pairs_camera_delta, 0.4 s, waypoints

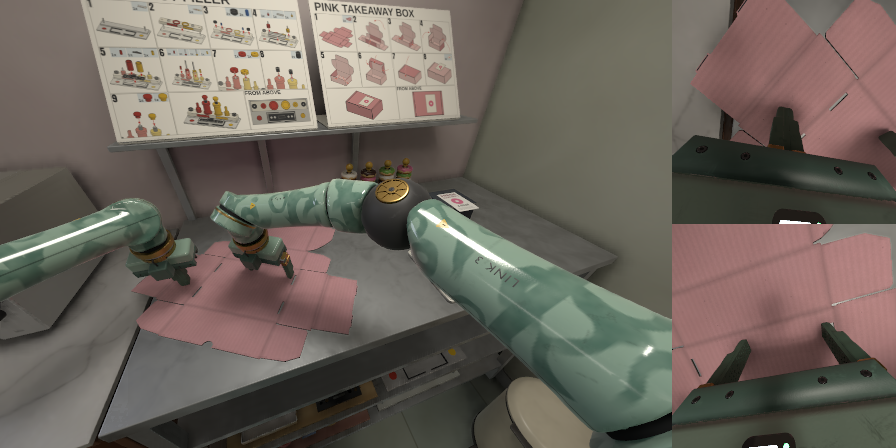R -169 116 576, 6 64 76, 97 15 -20, 99. L -372 136 548, -7 68 73, 95 -18 26, 0. Base. Head -18 35. Camera 443, 0 -82 -57

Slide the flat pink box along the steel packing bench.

R: position x=+21 y=+13 z=-8 rotation rx=+0.1 ry=-7.0 rz=-4.4 grip=+1 | L: position x=+28 y=+33 z=-36 rotation rx=-0.6 ry=+0.2 rz=-0.2 | base forward=+0 left=+0 turn_left=+0.0
